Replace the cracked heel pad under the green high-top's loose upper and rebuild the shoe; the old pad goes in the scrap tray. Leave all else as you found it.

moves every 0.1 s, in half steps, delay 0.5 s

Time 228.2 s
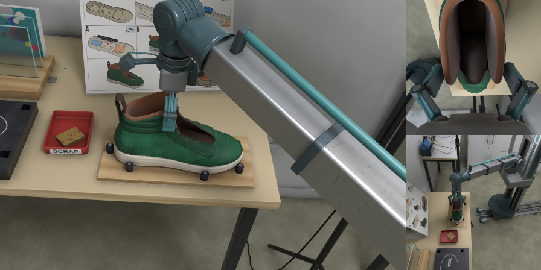C544 R503640411499600501498499600096e521589394

R524400474
R546424452
R562452435
R568472430
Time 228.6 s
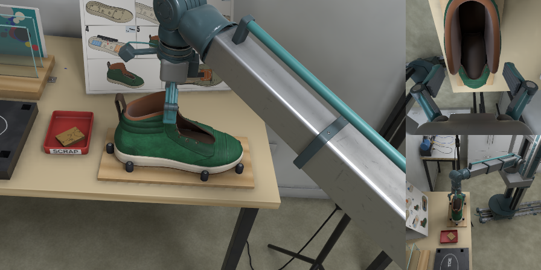C544 R503633411499600501498499600096e521582394

R559484441
R546492454
hold
R513498487
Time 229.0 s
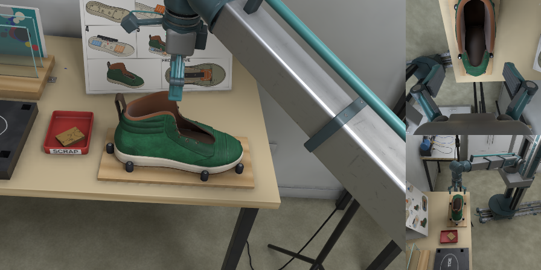C544 R506617408499600501498499600096e524568391

hold
hold
hold
hold
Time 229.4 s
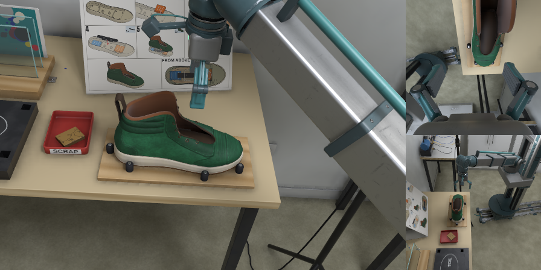C544 R516613399499600501498499600096e533565382

hold
hold
hold
hold
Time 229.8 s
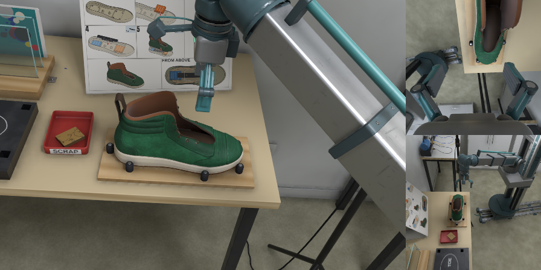C544 R517613397499600501498499600096e535565380

hold
hold
hold
hold
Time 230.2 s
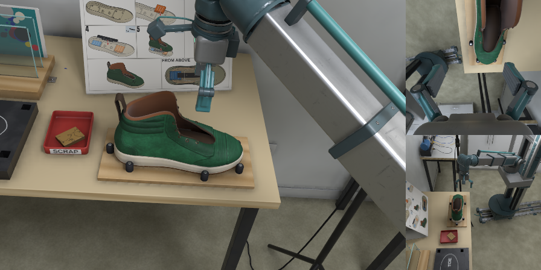C544 R517613397499600501498499600096e535565380

hold
hold
hold
hold
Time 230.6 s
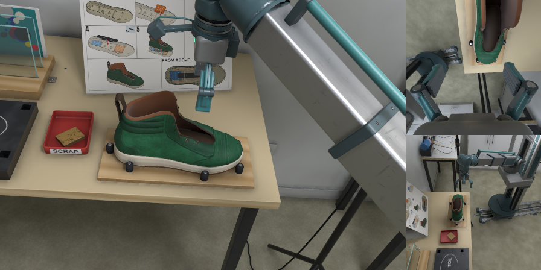C544 R517613397499600501498499600096e535565380

done
